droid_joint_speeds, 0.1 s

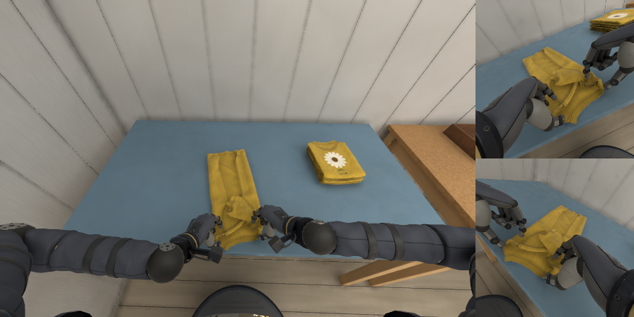R joints 46 55 -93 133 6 -47 87, 350 -65 40, -5 37 -93, 93 35 9, 21, tips 15 21 124, 15 72 125, 6 43 74, -10 40 66, -21 39 59. L joints 44 48 -100 138 -9 -71 107, 331 59 41, 6 -36 -93, -99 6 -9, 21, tips 15 -21 124, 15 -72 125, 6 -43 74, -9 -40 66, -21 -39 60. Torso joints 719. Base. Head 0 48. Camera 129 0 628, 67 0 -74, 0 -100 0

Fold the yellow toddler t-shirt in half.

[-0.12, -0.01, -0.01, -0.02, -0.14, 0.02, 0.04, 0.77, 0.000, 0.000, 0.000, 0.000, 0.000, 0.000, 0.000, 0.000, 0.000, 0.000, 0.000, 0.000, 0.000, 0.000, 0.000, -0.06, -0.05, -0.01, -0.08, -0.06, 0.03, 0.02, 0.78, 0.000, 0.000, 0.000, 0.000, 0.000, 0.000, 0.000, 0.000, 0.000, 0.000, 0.000, 0.000, 0.000, 0.000, 0.000, -0.001, 0.000, 0.000, 0.00, 0.00, 0.00]
